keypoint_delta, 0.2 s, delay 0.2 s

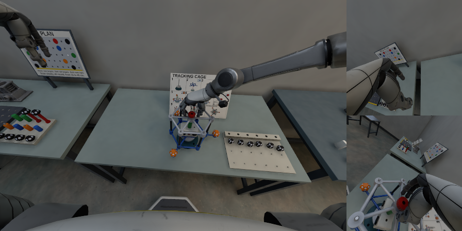R 92 453 389, 1 100 0, -96 1 28, 47, tips 13 19 134, 26 82 136, 7 82 135, -11 43 71. L -402 174 384, 0 100 0, 47 0 -89, 35, tips 13 -16 134, 16 -87 136, 7 -47 80, -11 -43 71. Base. Camera 1486, 0 77 64, 100 0 0

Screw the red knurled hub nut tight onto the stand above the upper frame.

R504500502487501552510499447t500500500i500500500m500500500r500500499 L502500501502499496498499504t500500500i500500500m500500500r500500500 B500500500
